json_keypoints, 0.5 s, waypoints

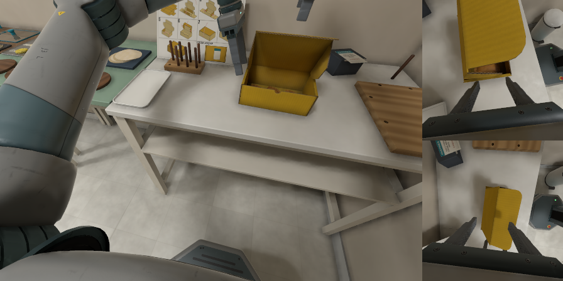R 743 -98 287, 7 -1 -100, -100 7 -7, 92. L 726 45 120, -3 -31 -95, -100 7 0, 76. Base. Camera 131 18 409, 62 14 -77, 23 -97 0
{"right": {"points": [735.0, -97.1, 406.4, 799.1, -101.6, 290.6, 687.8, -93.9, 282.7]}, "left": {"points": [728.9, 82.4, 233.6, 678.1, 48.8, 119.7, 773.7, 42.2, 119.3]}, "base": [0.0, 0.0, 0.000]}

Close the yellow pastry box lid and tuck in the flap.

{"right": {"points": [737.8, -97.3, 397.8, 800.1, -101.6, 280.4, 685.6, -93.7, 275.5]}, "left": {"points": [728.8, 77.8, 224.6, 678.3, 43.7, 110.7, 773.9, 37.3, 110.5]}, "base": [0.1, -0.1, -0.001]}
